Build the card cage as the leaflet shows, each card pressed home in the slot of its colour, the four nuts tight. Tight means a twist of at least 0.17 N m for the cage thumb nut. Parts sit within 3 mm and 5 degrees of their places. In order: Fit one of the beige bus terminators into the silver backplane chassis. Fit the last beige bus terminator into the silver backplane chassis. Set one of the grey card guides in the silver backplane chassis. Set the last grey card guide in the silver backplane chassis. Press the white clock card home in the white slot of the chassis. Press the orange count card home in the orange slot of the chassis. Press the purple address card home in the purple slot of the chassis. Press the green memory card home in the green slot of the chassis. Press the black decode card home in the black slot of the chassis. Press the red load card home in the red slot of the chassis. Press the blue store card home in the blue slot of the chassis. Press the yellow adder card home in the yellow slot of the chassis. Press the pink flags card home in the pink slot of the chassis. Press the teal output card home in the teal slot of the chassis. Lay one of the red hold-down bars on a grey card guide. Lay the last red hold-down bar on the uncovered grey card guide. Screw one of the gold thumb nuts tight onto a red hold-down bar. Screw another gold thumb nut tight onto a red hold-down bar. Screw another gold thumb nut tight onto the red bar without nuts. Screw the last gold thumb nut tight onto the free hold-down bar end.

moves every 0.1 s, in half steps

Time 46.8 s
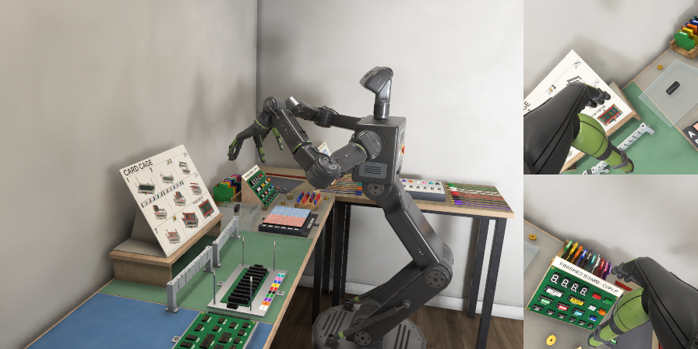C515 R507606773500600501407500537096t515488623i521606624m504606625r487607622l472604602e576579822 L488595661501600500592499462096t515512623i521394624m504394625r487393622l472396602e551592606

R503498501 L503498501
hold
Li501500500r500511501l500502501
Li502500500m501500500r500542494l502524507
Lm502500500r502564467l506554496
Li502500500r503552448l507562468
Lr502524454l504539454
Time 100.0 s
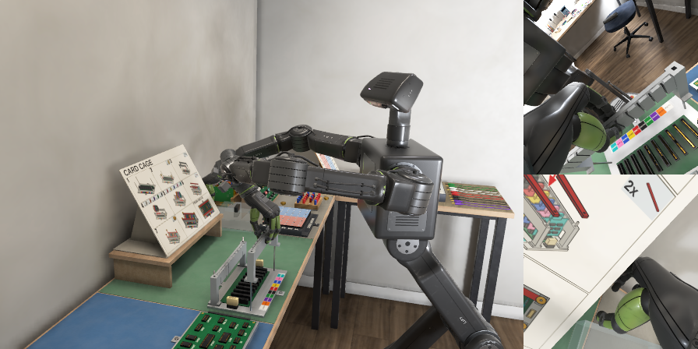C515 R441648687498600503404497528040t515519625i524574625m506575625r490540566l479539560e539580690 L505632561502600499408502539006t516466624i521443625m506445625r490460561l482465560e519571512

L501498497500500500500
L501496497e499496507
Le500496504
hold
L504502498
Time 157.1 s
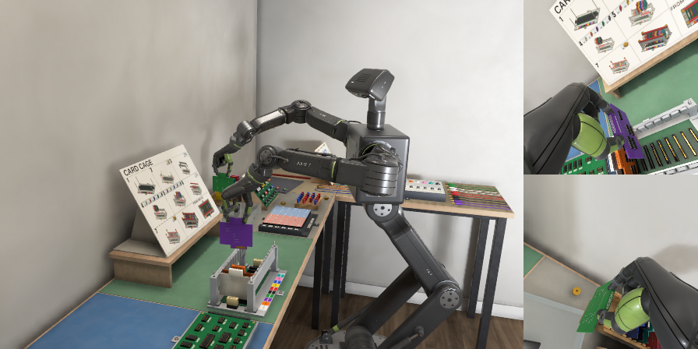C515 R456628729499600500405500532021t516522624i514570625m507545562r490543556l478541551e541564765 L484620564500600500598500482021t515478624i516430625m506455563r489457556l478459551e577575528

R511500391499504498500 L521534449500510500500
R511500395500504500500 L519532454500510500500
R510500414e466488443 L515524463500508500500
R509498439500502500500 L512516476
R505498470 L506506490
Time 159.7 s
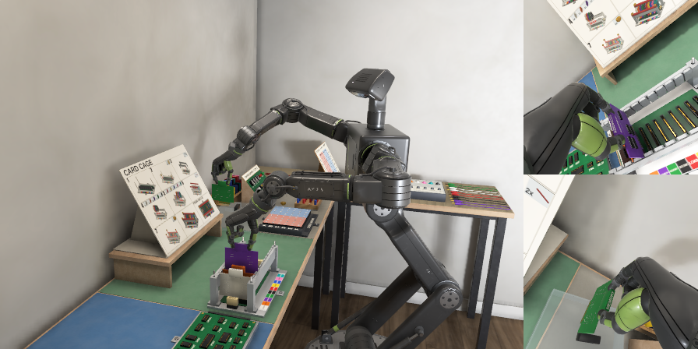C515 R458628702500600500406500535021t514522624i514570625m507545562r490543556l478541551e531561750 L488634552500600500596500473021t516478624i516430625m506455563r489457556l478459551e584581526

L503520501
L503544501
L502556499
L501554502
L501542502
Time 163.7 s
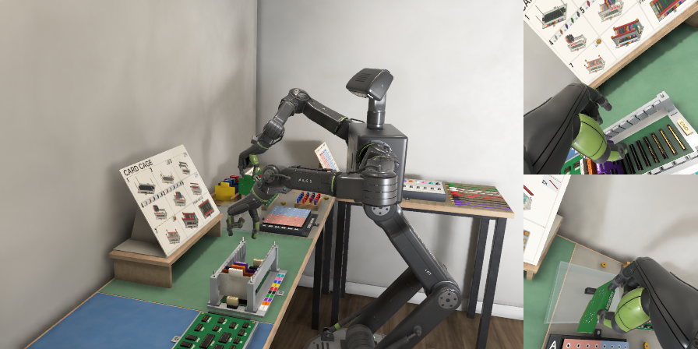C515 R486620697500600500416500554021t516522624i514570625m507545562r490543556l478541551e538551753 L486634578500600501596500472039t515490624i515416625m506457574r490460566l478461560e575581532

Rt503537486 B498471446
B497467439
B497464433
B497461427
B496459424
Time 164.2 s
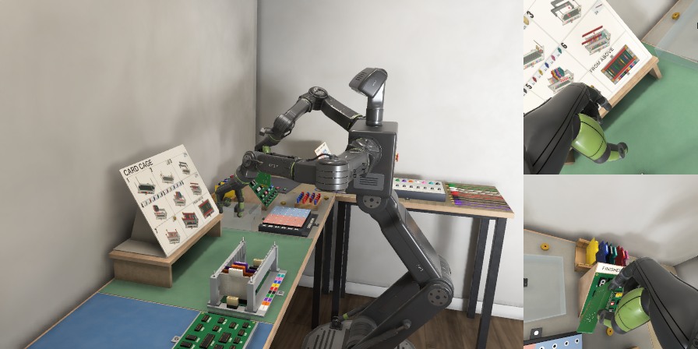C515 R501620744500600500431500572021t515522624i514570625m507545562r490543556l478541551e565551785 L473634628501600500587500450039t515490624i515416625m506457574r490460566l478461560e548581562

B496458422
B496459423
R504498500 B496460425
B496462430
B497466435
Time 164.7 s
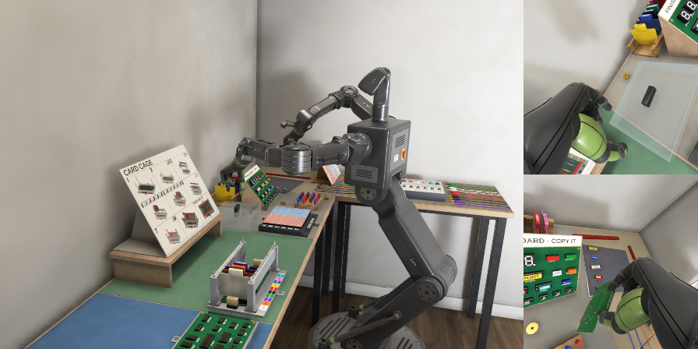C515 R534620793500600500454500589021t515522624i514570625m507545562r490543556l478541551e606551813 L474634689501600500569499427039t515490624i515416625m506457574r490460566l478461560e527581604

B498470442
B498474451
B499479462
B499485473
Rt502537486 B500492484
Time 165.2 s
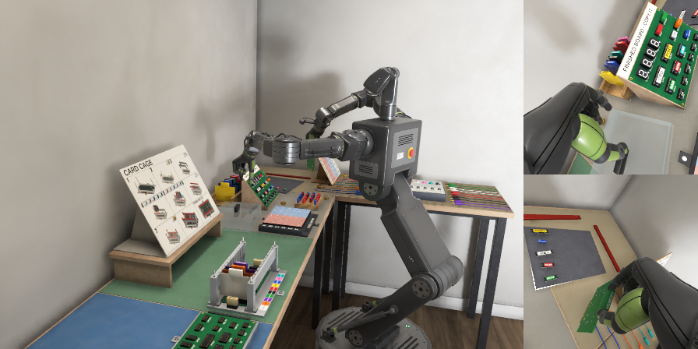C515 R560620817499600500470500595021t515522624i514570625m507545562r490543556l478541551e634551824 L483634725500600499556499417039t515490624i515416625m506457574r490460566l478461560e521581632

hold
hold
hold
hold
hold
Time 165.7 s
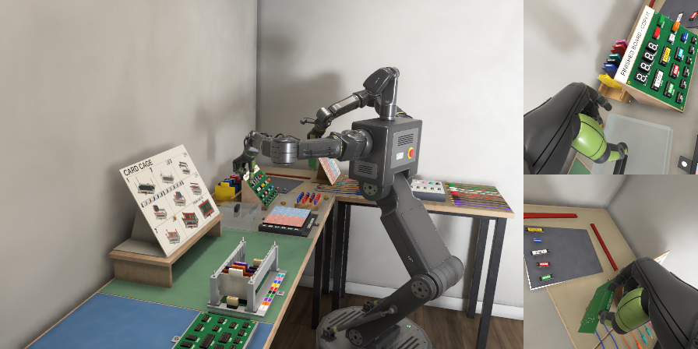C515 R560620817500600500471500596021t514522624i514570625m507545562r490543556l478541551e635551825 L483634726501600500555500416039t515490624i515416625m506457574r490460566l478461560e520581634

L493488531500488500500
L477480559500478500500
L466476583500468500500
L462472596501462502500
R502498499 L460470602501460502500e462458619
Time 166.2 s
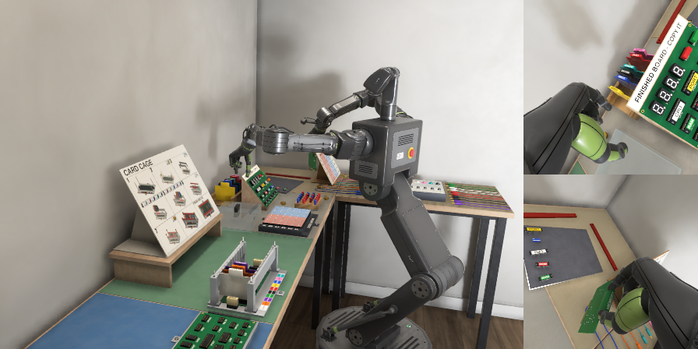C515 R561620817500600500471500596021t514522624i514570625m507545562r490543556l478541551e636551825 L476630743501600500572499431039t515490624i515416625m506457574r490460566l478461560e511575651

L460472602501460502500
L460488602501460502500
L463512598501460502500
L465544585499466503500
L471568569499472503500
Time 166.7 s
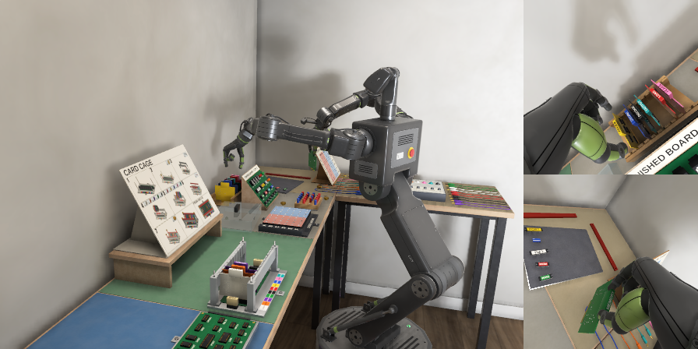C515 R561620817500600500471500596021t514522624i514570625m507545562r490543556l478541551e636551825 L465631770500600500592500460039t515490624i515416625m506457574r490460566l478461560e507571686

L478568549501478502500e507532584
L486552534501484502500
L495526516
L501508502500498500500
L501498497
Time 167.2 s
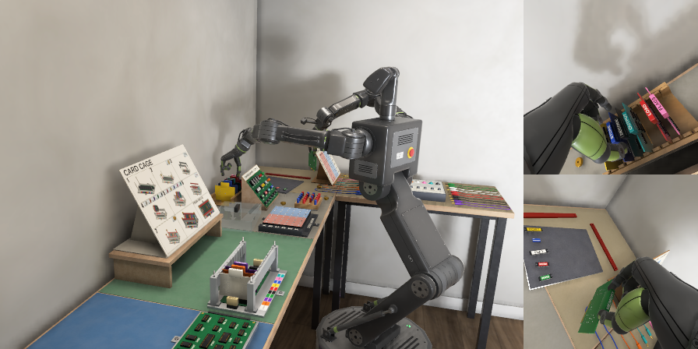C515 R561620817500600500471500596021t514522624i514570625m507545562r490543556l478541551e636550825 L461643778500600499596500472039t515490624i515416625m506457574r490460566l478461560e508577699

hold
L502500499t500495500i500505500
L501510497
L497520495t500495500i500505500
L497528495t500496500i500505500
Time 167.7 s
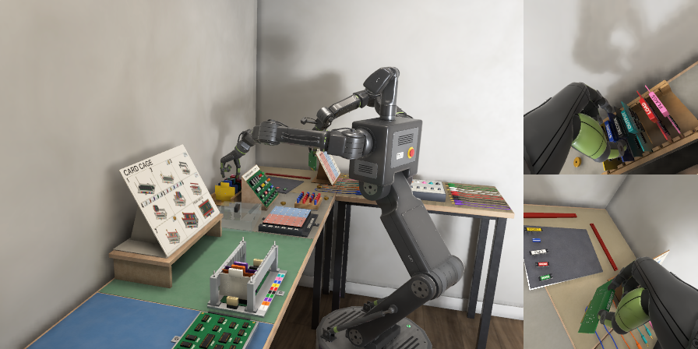C515 R561620817500600500471500596021t514522624i514570625m507545562r490543556l478541551e636551825 L461646778500600499596500472032t515486624i515421625m506457574r490460566l478461560e508578699

L499528498503500501500t500496500i500505500
L502518499i500505500
Lt500496500i500505500
Rt505537486 Lt500496500i500505500
Lt500496500i500505500
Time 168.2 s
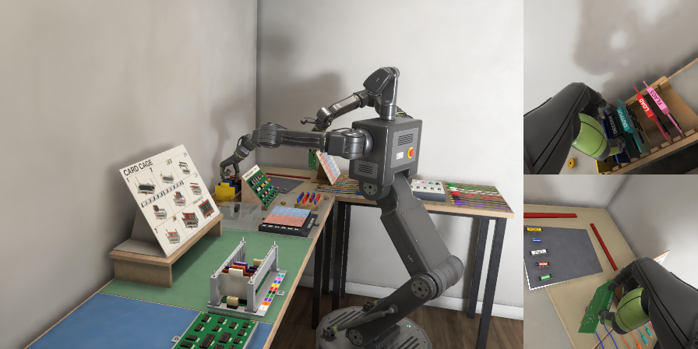C515 R561620817500600500471500596021t514522624i514570625m507545562r490543556l478541551e636551825 L460650778500600501596500472024t515481624i515428626m506457574r490460566l478461560e508581699

Lt499500500i500502500
Lt501486497i502514496m500500499r500500499l501500499
Lt503472492i504527490m500500497r500500497l501500497
Lt504462487i505536485
Li505534486m500500497r500500497
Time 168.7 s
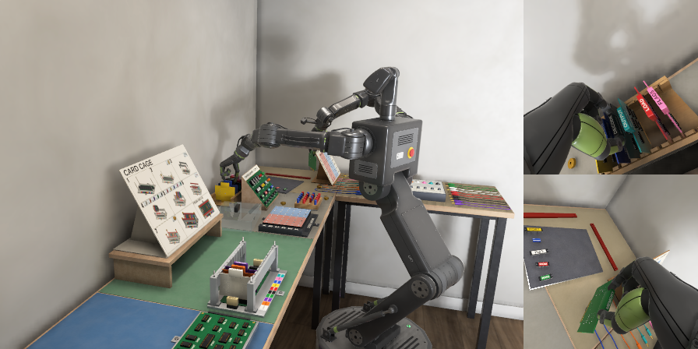C515 R561620817500600500471500596021t515522624i514570625m507545562r490543556l478541551e636551825 L460650778500600501596500472021t516479624i516431625m506456572r490460564l479461557e508581699

Lt503463487i504535486m500500497r500500497l501499497
Lm500500497
Lm500500497r500500497
R501498497 L504490498i504535485m500500497r500499497l500500498
R488496490 L504460500
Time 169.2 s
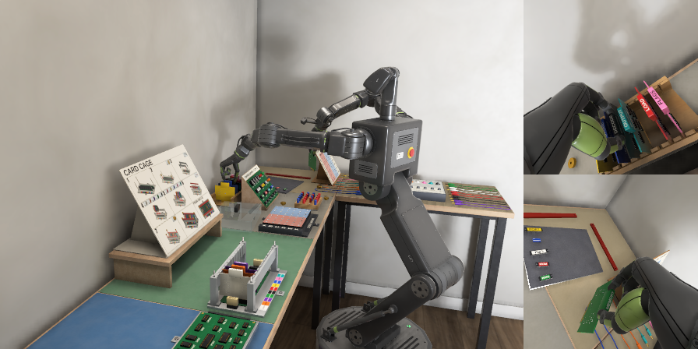C515 R561620817500600500471500596021t515522624i514570625m507545562r490543556l478541551e635551825 L460650777500600500596500472020t516479624i517431625m506456567r490460560l479460554e508580699

R471494483 L504422498m500500497r500499497l500500498e502460495
R458494475 L504390495500504500500
R448492468500502500500 L511374490498510501500
R441492465 L519370479498520501500t504463486m500499498r500499499l500499499
R439492464 L529378465499534498500e500456439
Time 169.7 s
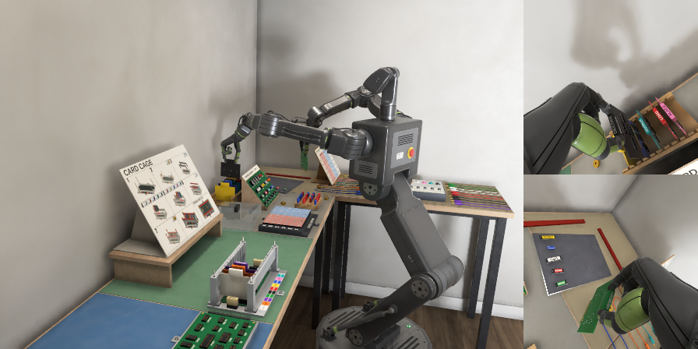C515 R548618810500600500472500596021t515522624i514570625m507545562r490543556l478541551e623551818 L462622776499600500593501464020t515479624i515431625m506456564r490459557l479460552e508568692

R436492463501502502500 L541402449499550498500e501468414
R438490462 L551428438500564500500r499499499l500499499e500488401
R444492466 L557454432500570500500e502506400
R450492472 L556474435500570500500
R462494479 L548486446500560500500
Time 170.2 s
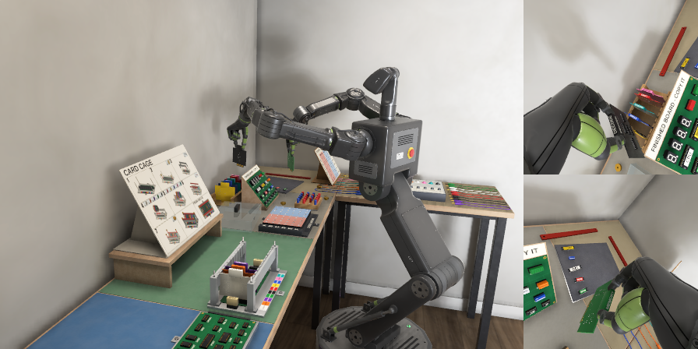C515 R531617801500600500473500596021t515522624i514570625m507545562r490543556l478541551e608554807 L475604759499600500559501420021t515479624i515431625m506455563r490458556l478458551e509565666

R474496484 L538490460499546498500
R487496493e484514490 L523494479499526498500
hold
hold
hold
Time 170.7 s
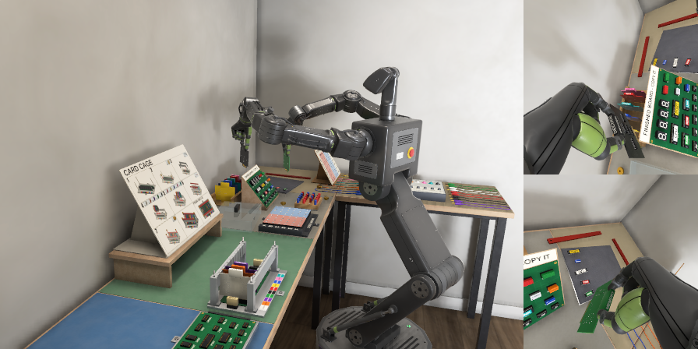C515 R527616799500600500473500596021t515522624i514570625m507545562r490543556l478541551e605556805 L479603754500600501540501409021t515479624i515431625m506455563r489458556l478458551e510568659

hold
hold
R504496498500502500500
L504498498
hold
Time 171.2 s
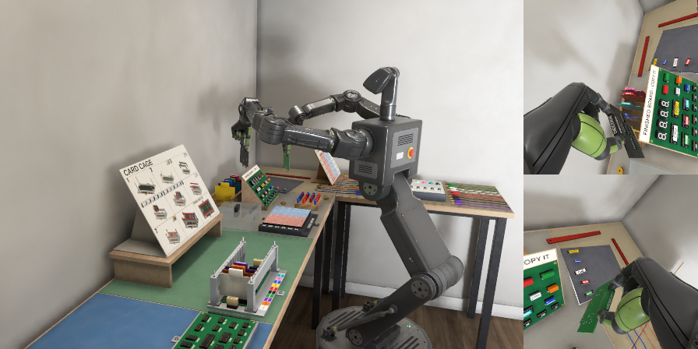C515 R527616798500600500474500597021t515522624i514570625m507545562r490543556l478541551e604555804 L479603754500600501541500409021t515479624i515431625m506455563r489458556l478458551e510568659

hold
hold
B499503503
B496509513
B493518528
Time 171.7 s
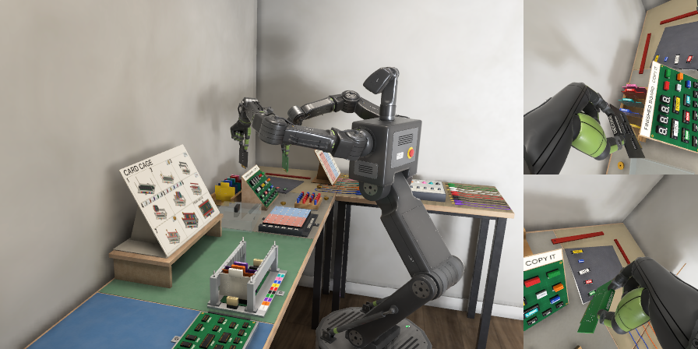C515 R524617795500600499471501596021t515522624i514570625m507545562r490543556l478541551e602555802 L478603748500600500543500410021t515479624i515430625m506455563r489458556l478458551e510568656

L500498491500500500500 B489527542
R498496488 B485535554
B481540563
B479544569
B479546572
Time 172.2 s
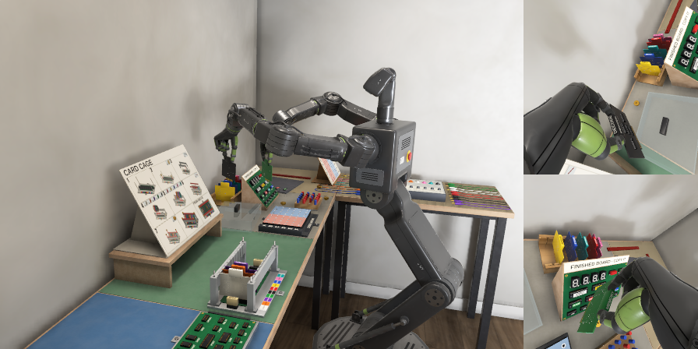C515 R501616745500600500450500587021t515522624i514570625m507545562r490543556l478541551e578555774 L466603689500600500562500422021t515479624i515431625m506455563r489458556l478458551e518568611

B479545571
B480543568
B482539562
B485534553
L503496505 B488526542
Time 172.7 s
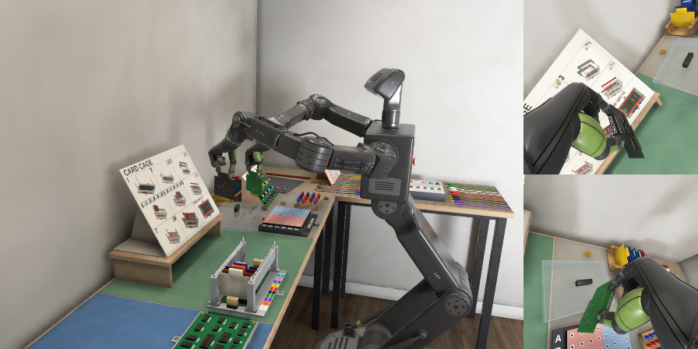C515 R491616691500600500432500573021t515522624i514570625m507545562r490543556l478541551e557555736 L469603629500600500579500438021t515479624i515431625m506455563r489458556l478458551e539568564

B492518528
B496509513
B500505507
B502510515
B503520531
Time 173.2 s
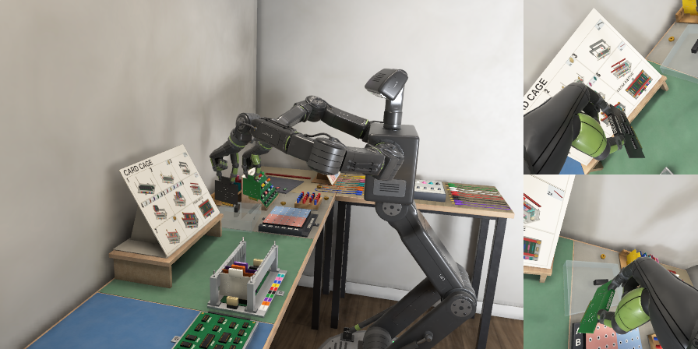C515 R488616679500600499427501568021t515522624i514570625m507545562r490543556l478541551e552556725 L471603615500600499583499444021t515479624i515431625m506455563r489458556l478458551e546568552

B504531545
B504540556
B504546564
B504549570
B504550573
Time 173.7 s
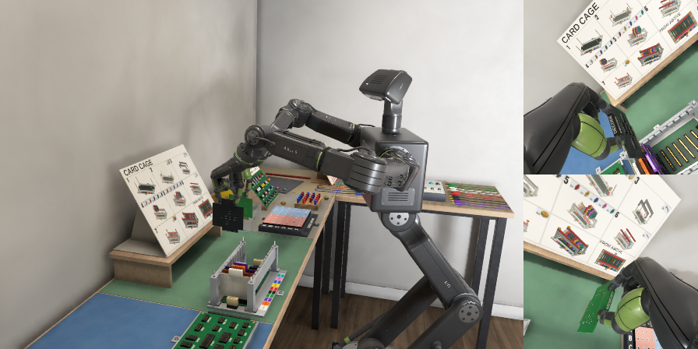C515 R481616621500600500413500549021t515522624i514570625m507545562r490543556l478541551e533555686 L479604556500600500594500465021t515479624i515431625m506455563r489458556l478458551e565568516

B504549572
B504546568
B504542561
B503535551
B503527539
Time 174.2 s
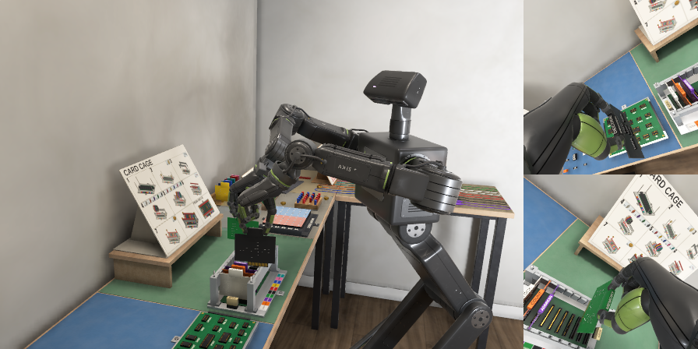C515 R488616568500600500404500528021t515522624i514570625m507545562r490543556l478541551e523555641 L501603503500600501599500487021t515479624i515431625m506455563r489458556l478458551e595568483

B502517525
B501507511
hold
hold
hold
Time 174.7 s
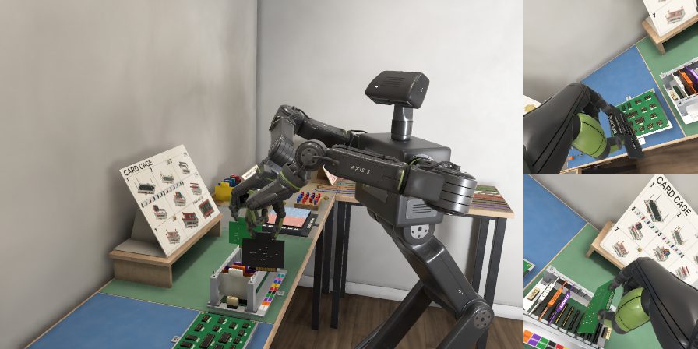C515 R489616563500600499403500525021t515522624i514570625m507545562r490543556l478541551e522555633 L504603499500600500599500490021t515479624i515431625m506455563r489458556l478458551e601568478

hold
hold
hold
hold
hold
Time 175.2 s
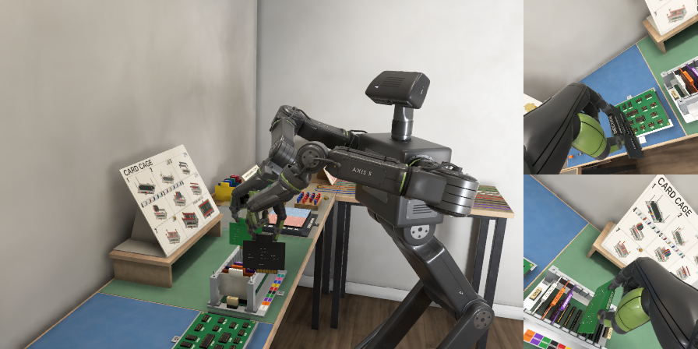C515 R489616562500600500403500525021t515522624i514570625m507545562r490543556l478541551e522556632 L504603498500600500600500490021t515479624i515431625m506455563r489458556l478458551e602568478

hold
R498522492e493534486
R496546479e487564475
R495554478500502500500e491566473
R494542483e494556480
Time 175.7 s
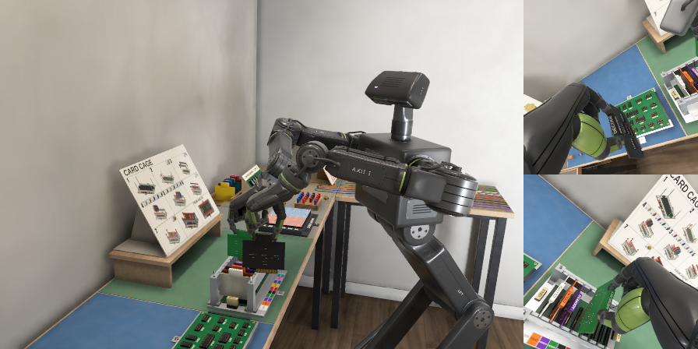C515 R488624558500600500403500526021t515522624i514570625m507545562r490543556l478541551e520565628 L504603498500600500600500490021t515479624i515431625m506455563r489458556l478458551e601568478

R498524492
hold
hold
hold
R501498502
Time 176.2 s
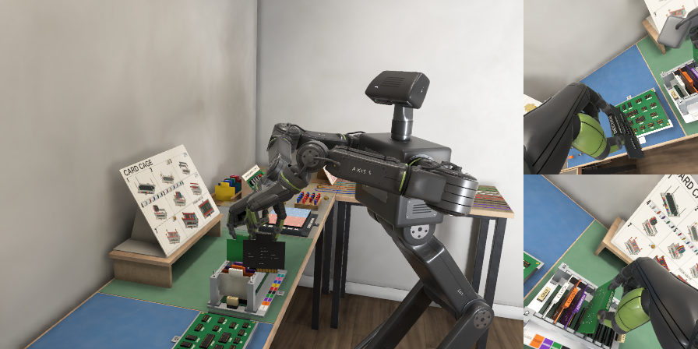C515 R488628557500600500403500526021t515522624i514570625m507545562r490543556l478541551e520569627 L505603498500600500600500490021t515479624i515431625m506455563r489458556l478458551e602568478

hold
R503498501t503537486
R504500500500498500500e500510496
R504504500e497522499
R504510503e496526497
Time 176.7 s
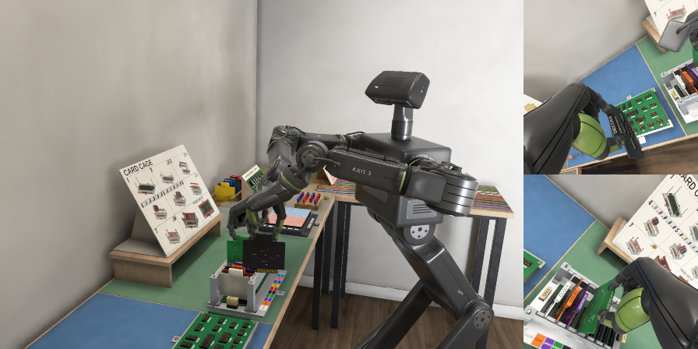C515 R488629556500600500403500525021t515522624i514570625m507545562r490543556l478541551e520571627 L504603498500600500600500490021t515479624i515431625m506455563r489458556l478458551e601568478

R504516503e497524499
R503520501e499524494
R501514502e499522498
R502506504e500512496
hold
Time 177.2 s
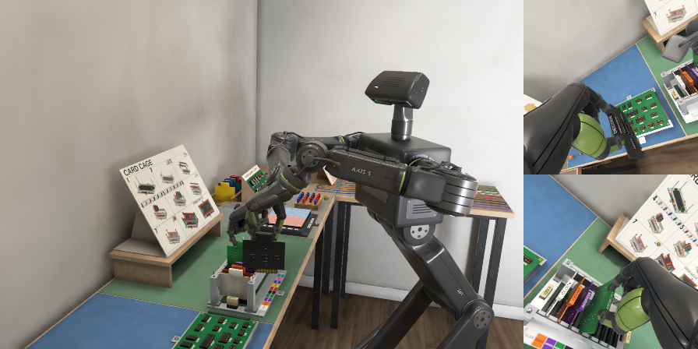C515 R488633556500600500403500525021t515522624i514570625m507545562r490543556l478541551e519577627 L504603498500600500600500490021t515479624i515431625m506455563r489458556l478458551e601568478

hold
R502520504e498530501
R502544504e496560500
R502558504e500566500
R501554502e503548494
